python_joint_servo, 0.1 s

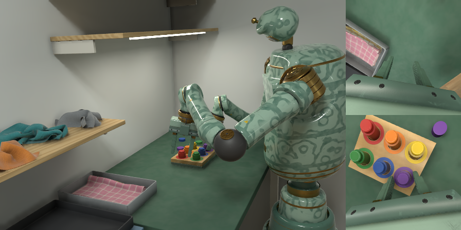R joints 12 24 -22 134 70 -132 68, 389 -189 49, 34 10 -94, 29 -96 0, 48. L joints 65 36 -57 117 110 -136 26, 470 164 151, 21 0 -98, -98 0 -21, 51. Torso joints 310. Base. Camera 331 1336 579, 13 -96 -24, -99 -12 -5
right.servo_j([0.203, 0.427, -0.378, 2.338, 1.220, -2.311, 1.192])
right.gripper.move(0.048)
left.servo_j([1.136, 0.633, -0.988, 2.035, 1.923, -2.377, 0.454])
left.gripper.move(0.051)
torso.move(0.310)
base.move(0.000, 0.000, 0.000)

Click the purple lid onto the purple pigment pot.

right.servo_j([0.209, 0.428, -0.376, 2.343, 1.237, -2.328, 1.206])
